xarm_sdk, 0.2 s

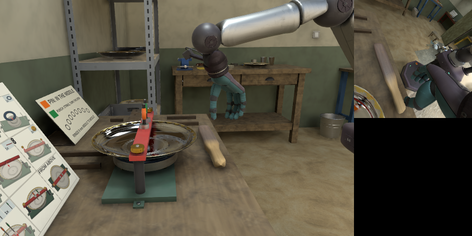R 584 -15 940, 11 8 -99, -81 -57 -14, 51, tips 15 14 124, 21 80 126, 4 80 125, -12 81 122, -28 83 109. Base. Camera 754 723 1147, -4 -96 -28, -100 5 -1
arm.set_servo_cartesian([583.9, -15.1, 939.7, -172.2, -0.1, -55.2])
arm.set_gripper_position(456)
arm.move_thumb(14.8, 13.5, 124.2)
arm.move_index(20.9, 79.5, 125.5)
arm.move_middle(4.2, 80.5, 125.3)
arm.move_ring(-12.3, 81.4, 122.0)
arm.move_little(-27.7, 82.9, 109.4)
base.move(0.0, 0.0, 0.0)

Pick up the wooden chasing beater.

arm.set_servo_cartesian([590.0, -16.5, 883.9, -172.3, -0.2, -66.7])
arm.set_gripper_position(457)
arm.move_thumb(14.9, 13.2, 124.2)
arm.move_index(20.9, 78.7, 125.5)
arm.move_middle(4.1, 80.3, 125.3)
arm.move_ring(-12.3, 81.3, 122.0)
arm.move_little(-27.7, 82.8, 109.4)
base.move(-0.1, 0.0, 0.0)
